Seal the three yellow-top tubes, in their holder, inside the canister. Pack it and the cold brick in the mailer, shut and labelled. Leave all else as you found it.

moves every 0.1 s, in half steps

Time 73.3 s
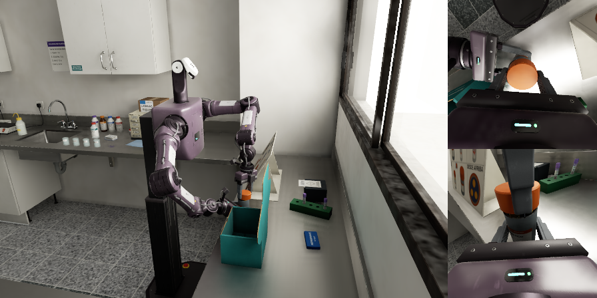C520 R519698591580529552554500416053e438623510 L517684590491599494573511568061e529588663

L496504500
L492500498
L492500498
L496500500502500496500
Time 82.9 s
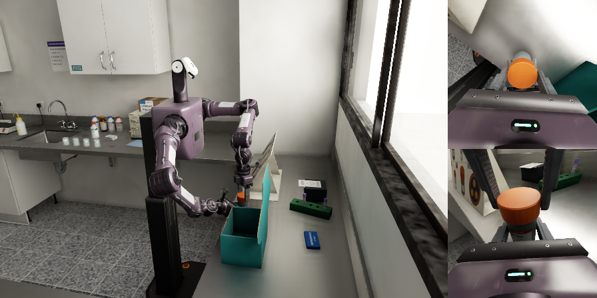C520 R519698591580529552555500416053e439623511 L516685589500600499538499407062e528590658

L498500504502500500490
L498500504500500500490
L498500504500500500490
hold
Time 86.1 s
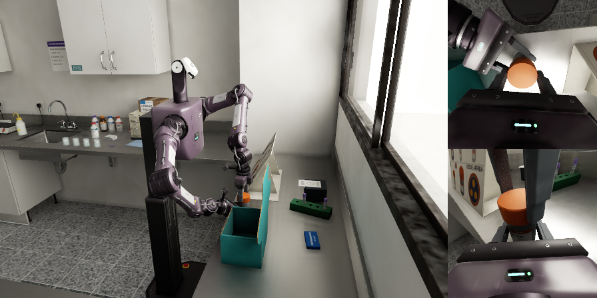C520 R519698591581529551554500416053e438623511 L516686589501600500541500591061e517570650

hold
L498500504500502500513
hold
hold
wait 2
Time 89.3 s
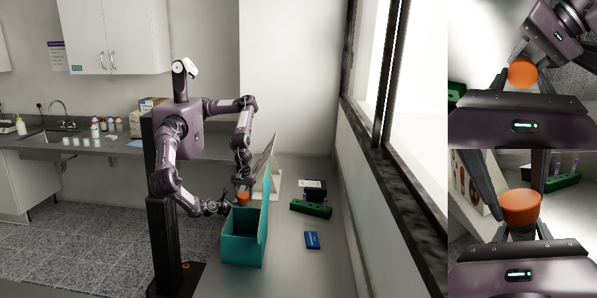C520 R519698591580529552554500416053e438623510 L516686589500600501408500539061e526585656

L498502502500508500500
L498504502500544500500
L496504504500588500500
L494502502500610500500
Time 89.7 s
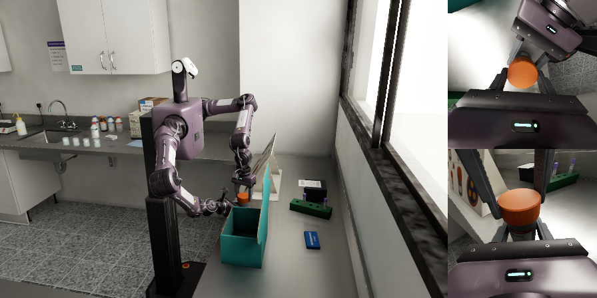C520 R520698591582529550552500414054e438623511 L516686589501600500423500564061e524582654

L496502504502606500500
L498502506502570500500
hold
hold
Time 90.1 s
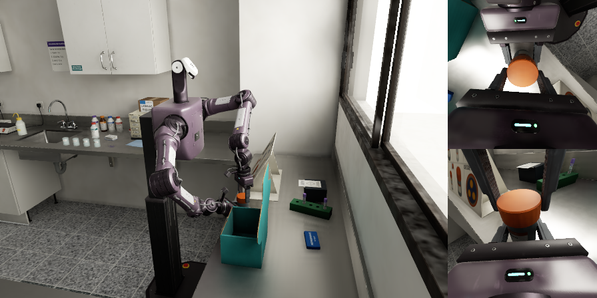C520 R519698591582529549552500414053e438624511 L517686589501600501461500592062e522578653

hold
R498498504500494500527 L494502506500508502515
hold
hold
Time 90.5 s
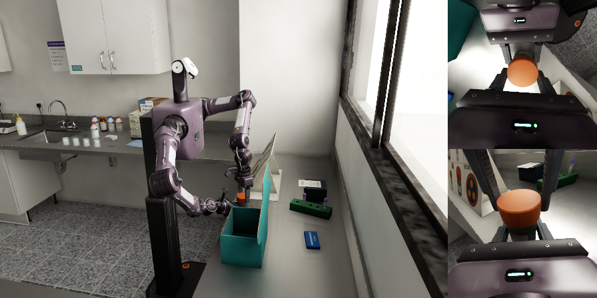C520 R519698591582529549552500414053e438624511 L517686589501600500461500592061e522578653

hold
hold
hold
R494498500 L498492502
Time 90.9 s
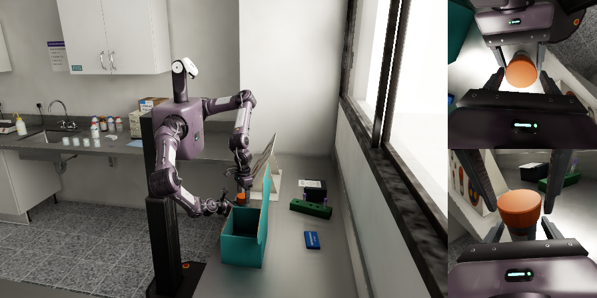C520 R519698591581529551554500416080e438623510 L516687589500600501464499593077e522578653

R475490487 L498462504500498500500
R453482474 L496434508500494500500
R431480469 L489436518500482498500
R417482472 L483454529500468498500
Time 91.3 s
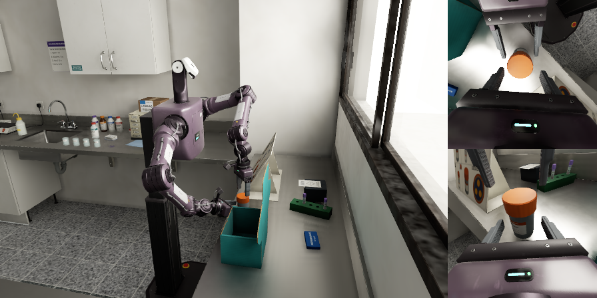C520 R510695586580529552554500416080e431617508 L515676591501600501458500591077e522572657

R411488490 L481468535500462500500
R410496510 L484474537500462500500
R413500526 L482476539500462500500
R415500536 L480478539500462500500
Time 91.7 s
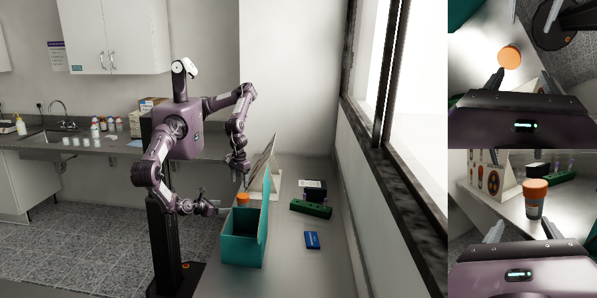C520 R491694586580529552554500416080e423613508 L511670598501600501434500575077e525570664

R429500533 L480480541500462500500
R447498524 L478480539500462502500
R471500515 L478480539500462502500
R490500506 L478482539500462500500
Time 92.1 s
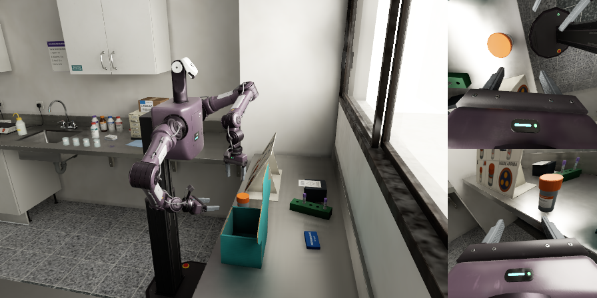C520 R480694591581529552554500416080e422615509 L507666606500600501417500556077e528570672

L480482537500462500500e499484526
L479480535500462500500e491468522
L477478535500462500500e493474524
L478480537502464500500
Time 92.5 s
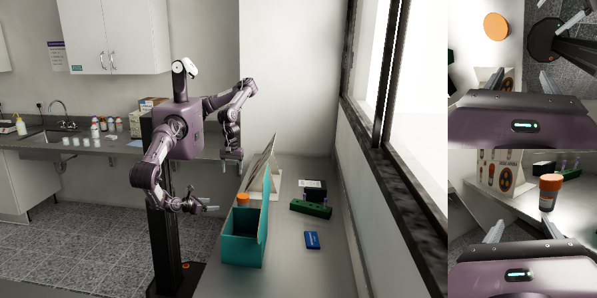C520 R479694591580529552554500416080e422615509 L503662614500600500403500526077e527565678

L481484533502468500500
L485488525500476500500
L491492514500486502500
hold
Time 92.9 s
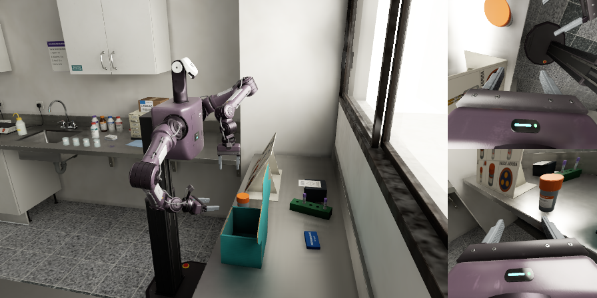C520 R479694591580529552554500416080e422615509 L500659619500600501400500508077e527565682

L498500502500500500500
hold
hold
hold
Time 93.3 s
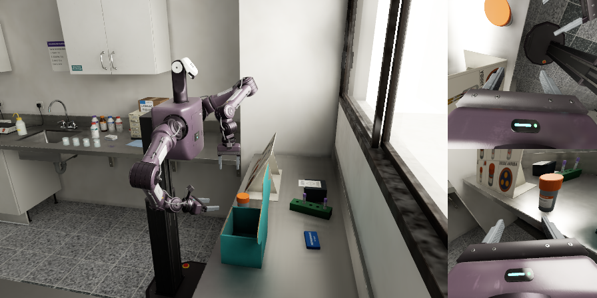C520 R479694591580529552554500416080e422615509 L500659619500600501400499507077e527565682

R498500506
R498500508
hold
hold
hold
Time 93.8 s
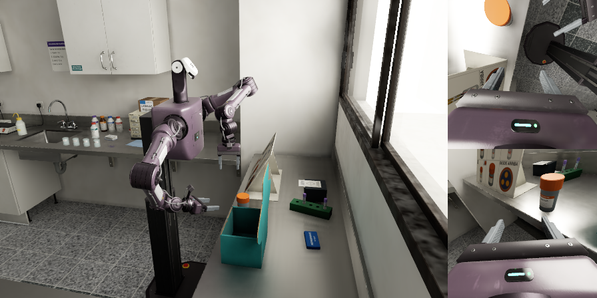C520 R479694592580529552554500416080e422616509 L500659619499600501400499508077e527565682

B502498497
B507491485
B515481468
B523471453
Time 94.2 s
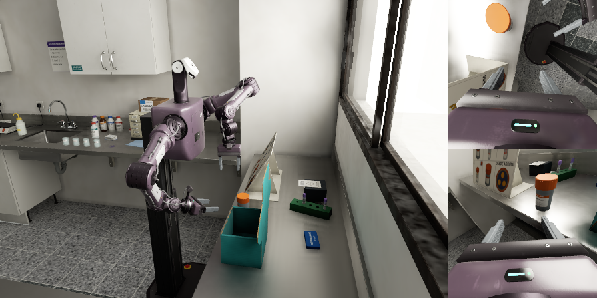C520 R479693589582529549551500414080e418616505 L500659615500600500401500511077e531565673

B529464442
B531460436
B531460435
B528464440
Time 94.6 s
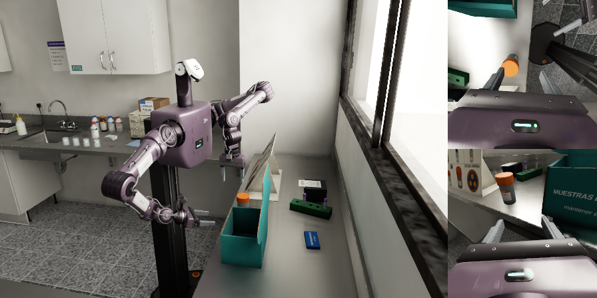C520 R478694560589529534535500406080e401616490 L503659582499600501404499528077e544565634

B523471451
B516479465
B508489482
hold
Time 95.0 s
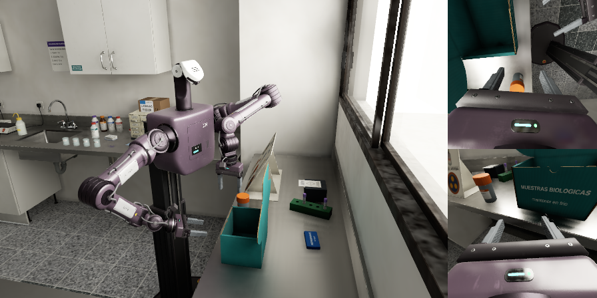C520 R471694540593529521522500403080e389616482 L499659559500600501409499541077e548565610

hold
hold
hold
hold
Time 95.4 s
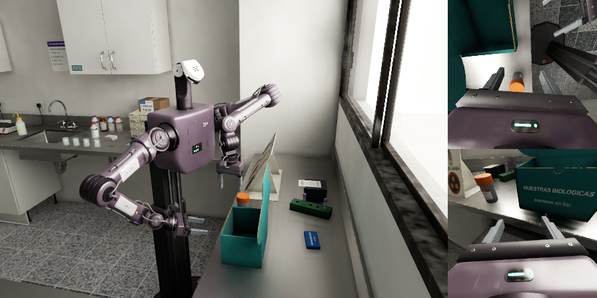C520 R472694542593529521522500403080e389616483 L500659561500600501409500541077e547565610

hold
hold
hold
hold
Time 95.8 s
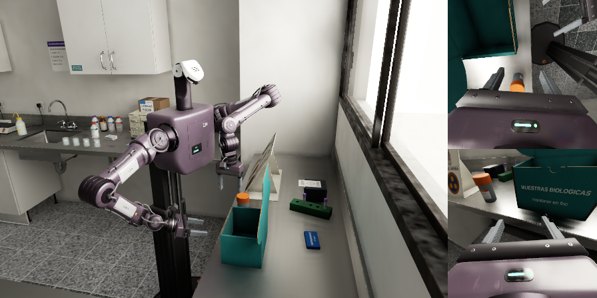C520 R471694541593529521522500402080e389616482 L500659559500600501409499541077e547565610

L505496507
L523476510498498501500e498470533
L546456518496494502500e501456565
L563442522494492500500
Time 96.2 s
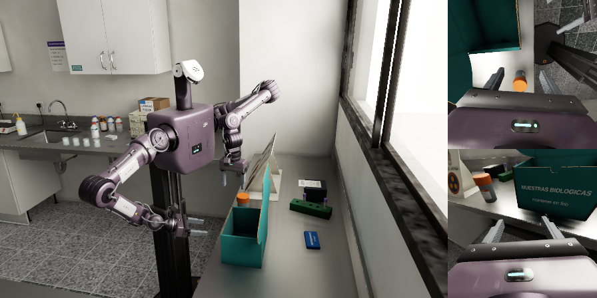C520 R471694541593529521522500402080e389616482 L505654561499600500408500539077e548560618

L576436523494492502500
L586438514494490502500e500474584
L589446507494490502500e488470572
L592454497494492502500e492482553
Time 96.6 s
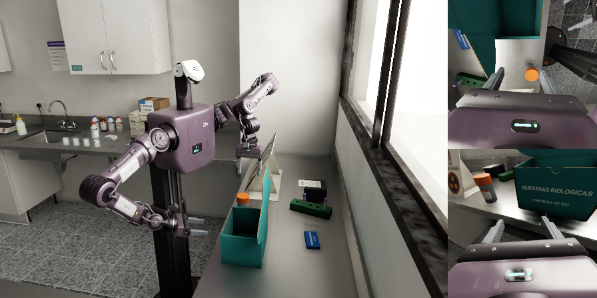C520 R472694541593529521522500402080e389616482 L523641564498600495405500532077e548554636

L595462489492492501500e500498537
L599476483492492501500e505506522
L601492478493492503500e507512506
L598510470491490504500e511518491
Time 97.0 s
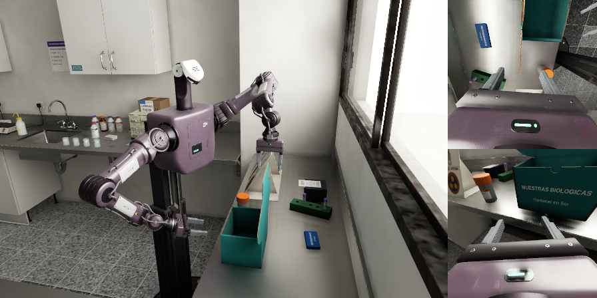C520 R471694541593529521522500402080e389616482 L545636560496599489404499527077e549555642

L594526466490490502500
L584544463491492499500
L575558461491492499500e523544467
L567570462492492501500e525552466
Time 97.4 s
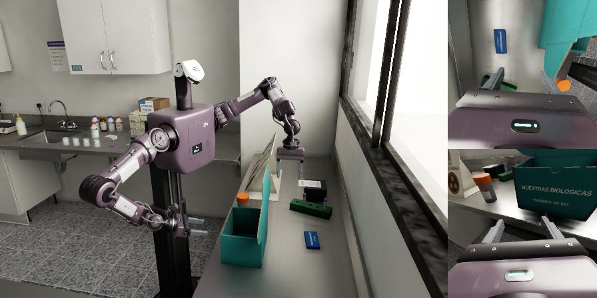C520 R471694541593529521522500402080e389616482 L564645551495598482402499520077e553562637

L556578464492494501500e522552463
L550584464491494499500e517552463
L543588467491494499500
L537592470491494499500
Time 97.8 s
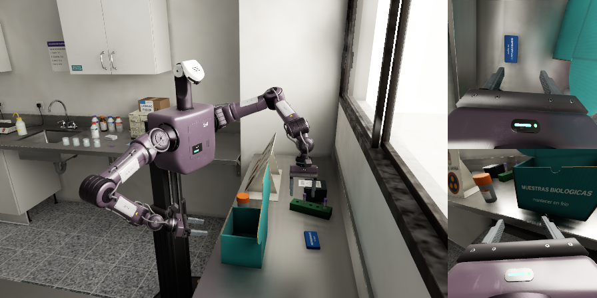C520 R472694541593529521522500402080e389616482 L575660544495597477401499516077e557573629

L533596469491494499500
L529598471491494499500
L525596472493494499500
L519582477494494500500
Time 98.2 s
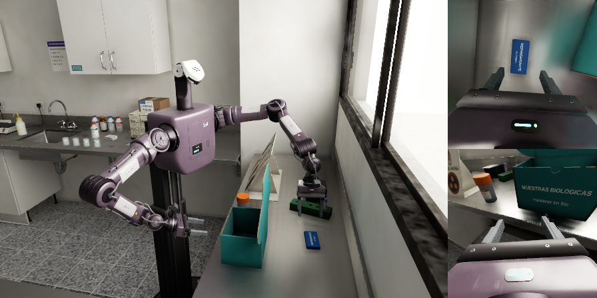C520 R471694541593529521522500402080e389616482 L583681538496596472401500512077e558587621

L513564484494496500500
L505534491
hold
L496498502
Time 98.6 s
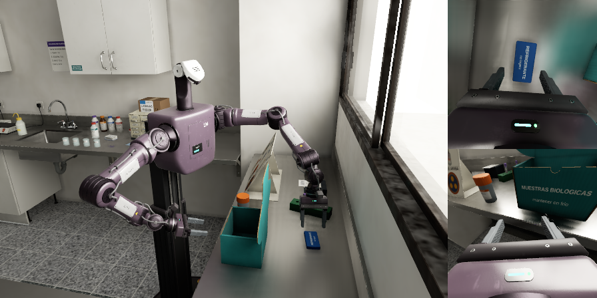C520 R471694541593529521522500402080e389616483 L586693535497595469401500510077e558593618

hold
hold
hold
L496500502
hold
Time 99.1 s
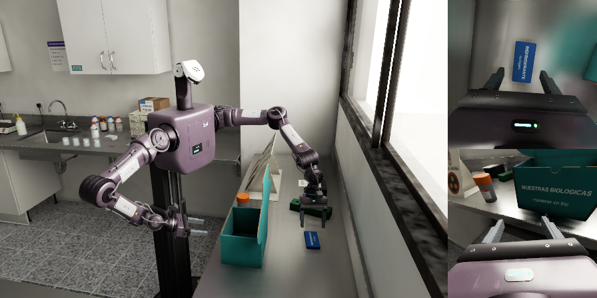C520 R471694541593529521522500402080e389616483 L586693534497595469400500510077e558593618

hold
hold
L496518495499502498500
L495540487499506498500
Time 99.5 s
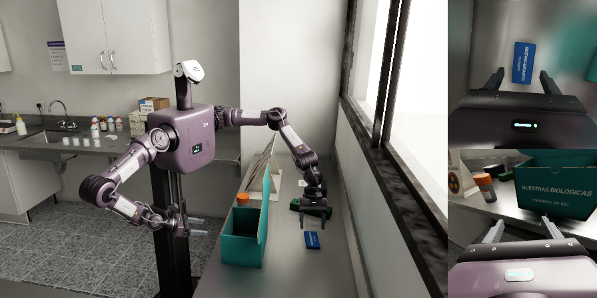C520 R471694541593529521522500402080e389616482 L585696533497595469401500511077e558594617

L494548485500506500500
L497542486
L496534491
L496524495
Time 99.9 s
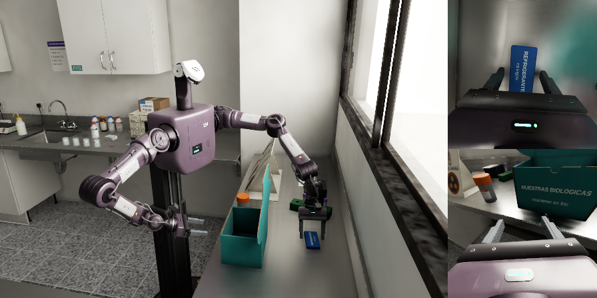C520 R472694541593529521522500402080e389616482 L585704530496595469401500513077e556601611

L498510501
hold
hold
L499498503500500500460
L499498503500500500460
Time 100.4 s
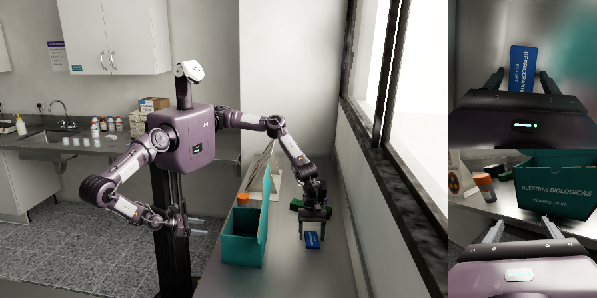C520 R471694541593529521522500402080e389616483 L585705530496595469401500513077e555602610

L499500503500500500460
L500500504500500500460
L499498503500500500460
L499498503500500500490
L499498503500500500490
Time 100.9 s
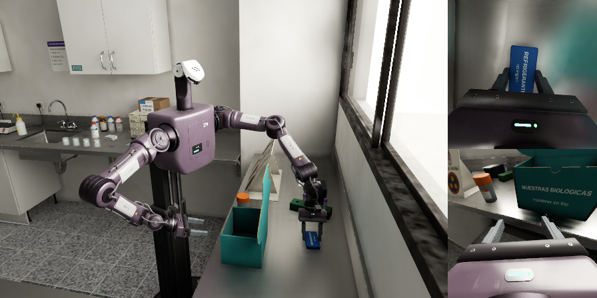C520 R471694541593529521522500402080e389616483 L585706530496595469401500513054e555602610

L500498504500500500490
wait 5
L499498503
R499494503 L499492503
R500472500501500497500 L497464503
R499448498500498496500 L496430506500498500500
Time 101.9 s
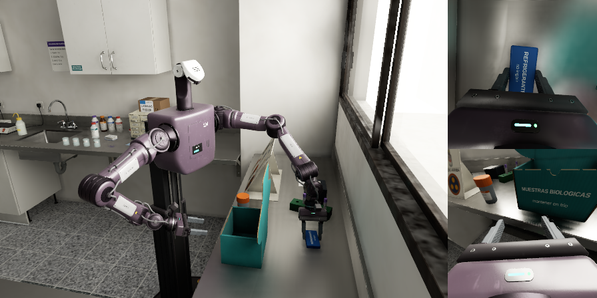C520 R472691541593529521522500402080e388614483 L585703530496595470401500513054e556600611

R499440503499500498500 L486410519500494500500
R499448507499500503500 L476404531500490500500
R499470507499500503500 L471402540498488501500
L469404545498488501500e506440562
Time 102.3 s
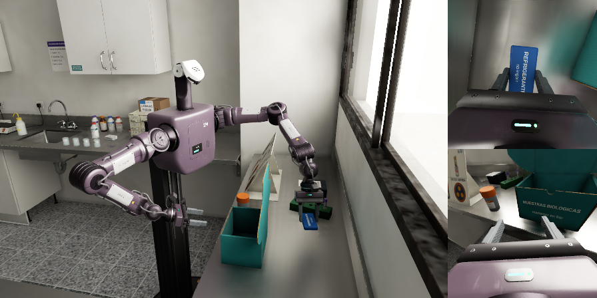C520 R471681541593529521522500403080e383604484 L580682535499595469400501506054e559587623

L467408546501488502500
L464410545503488501500
L460412545500488500500
L456412546500488500500
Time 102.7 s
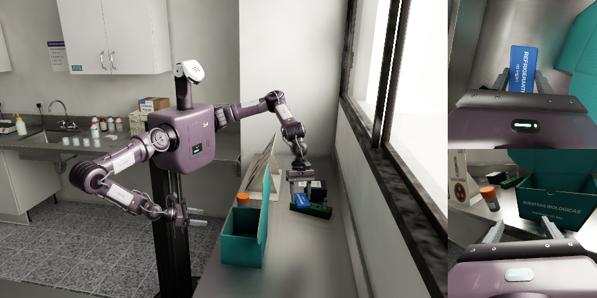C520 R472681541593529521522500403080e383604484 L573663544502595469400501497054e558576638

L453414549501488502500
L448418547501488502500
L442424543500486500500
L435428542500486500500e481468538
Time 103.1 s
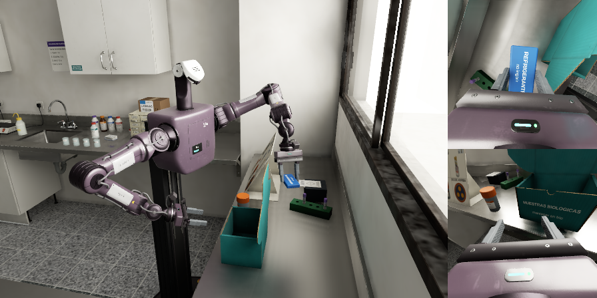C520 R471681541593529521522500403080e383604484 L562645554505595469401501487054e555569650

L425434539501486502500e481470527
L415444535501484502500e482472520
L406460528501482502500
L400478519501482502500
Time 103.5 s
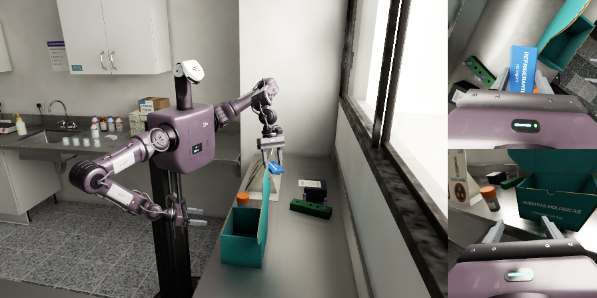C520 R471681541593529521522500403080e383604484 L544633562508595469403501475054e552563656

L398502505501482502500
L401526495501482502500
L410546485501482502500
L422562478500482500500e496488400
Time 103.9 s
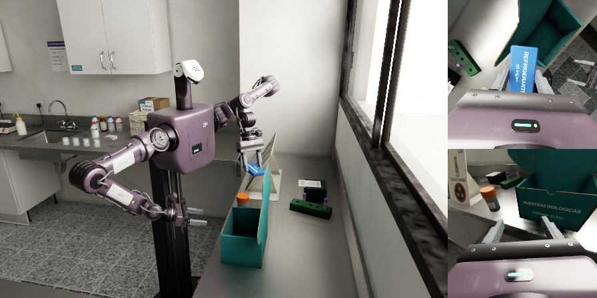C520 R471681541593529521522500403080e383604484 L523638561512595471407501462054e551559643

L437576472500482500500e494500390
L449582471500482500500e496518391
L467574477498484501500e496526411
L482558483498488501500e496526439
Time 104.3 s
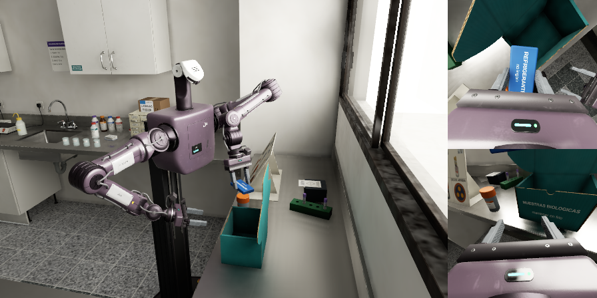C520 R471681541593529521522500403080e383604484 L512655554516595474413501450054e550561620

L493532494e498516468
R500498506
L500498504
hold
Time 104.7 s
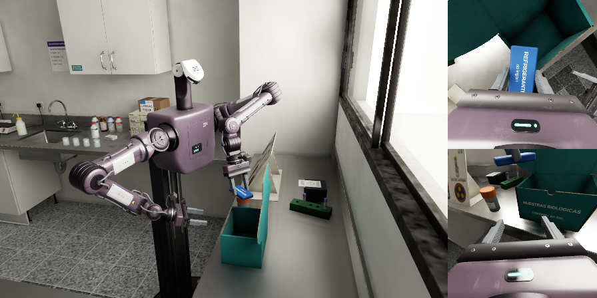C520 R472681541593529521522500403080e383604484 L511659553516595474414500448054e549563616

hold
hold
R498500501
R498500501
